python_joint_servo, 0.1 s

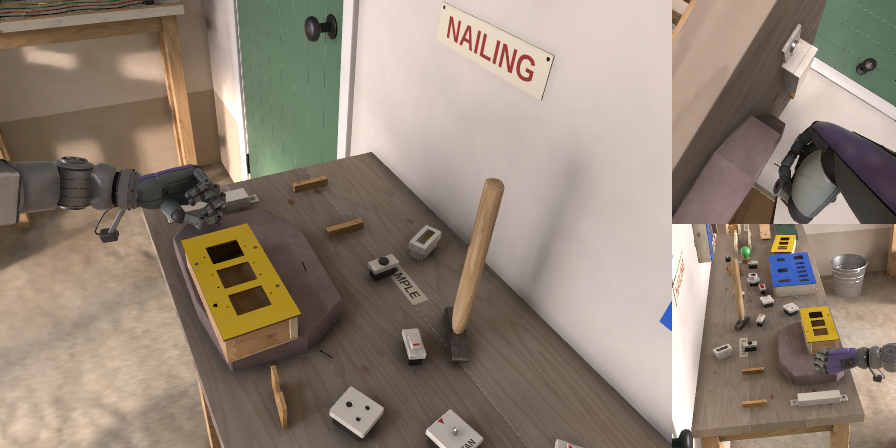R joints -28 67 85 -97 -49 26, 704 136 67, 50 -85 -18, 86 51 -4, 0, tips 18 44 104, 20 53 103, 6 35 92, -8 30 72, -17 29 65. Torso joints 663. Base. Camera 543 -547 601, 37 69 -62, 89 -45 3
arm.servo_j([-0.490, 1.173, 0.085, -1.688, -0.862, 0.457])
arm.gripper.move(0.000)
arm.move_thumb(0.018, 0.044, 0.104)
arm.move_index(0.020, 0.053, 0.103)
arm.move_middle(0.006, 0.035, 0.092)
arm.move_ring(-0.008, 0.030, 0.072)
arm.move_little(-0.017, 0.029, 0.065)
torso.move(0.663)
base.move(0.000, 0.000, 0.000)

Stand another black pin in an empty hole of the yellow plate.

arm.move_thumb(0.018, 0.049, 0.102)
arm.move_index(0.020, 0.048, 0.100)
arm.move_middle(0.005, 0.036, 0.094)
arm.move_ring(-0.008, 0.030, 0.071)
arm.move_little(-0.017, 0.029, 0.066)
